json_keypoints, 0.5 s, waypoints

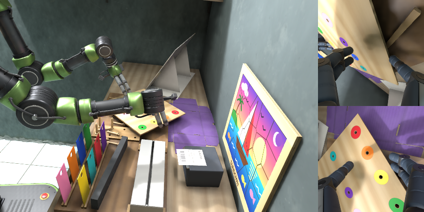R 738 -1 71, 34 43 -83, 14 -90 -41, 74, tips 0 -45 145, 12 44 146, -12 48 147. L 595 192 72, 46 -41 -78, -5 87 -49, 73, tips 0 46 145, 12 -44 147, -12 -44 147. Base. Camera 565 -845 614, 16 85 -50, 99 -13 9
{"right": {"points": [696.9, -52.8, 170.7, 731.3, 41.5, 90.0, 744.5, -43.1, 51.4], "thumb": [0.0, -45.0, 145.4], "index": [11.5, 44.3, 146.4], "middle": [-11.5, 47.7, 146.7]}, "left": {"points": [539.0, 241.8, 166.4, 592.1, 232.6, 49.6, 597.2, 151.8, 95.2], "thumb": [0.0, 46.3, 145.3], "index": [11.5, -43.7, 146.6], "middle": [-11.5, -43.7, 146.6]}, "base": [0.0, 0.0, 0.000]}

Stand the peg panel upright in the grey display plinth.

{"right": {"points": [691.1, 1.3, 167.1, 724.2, 91.6, 85.4, 739.7, 22.6, 52.6], "thumb": [0.0, -45.4, 145.5], "index": [11.5, 44.1, 146.4], "middle": [-11.5, 18.2, 142.7]}, "left": {"points": [470.9, 247.5, 160.4, 532.6, 232.8, 51.5, 541.1, 168.0, 92.3], "thumb": [0.0, 30.5, 144.3], "index": [11.5, -44.3, 146.9], "middle": [-11.5, -44.3, 146.9]}, "base": [0.0, 0.1, 0.000]}
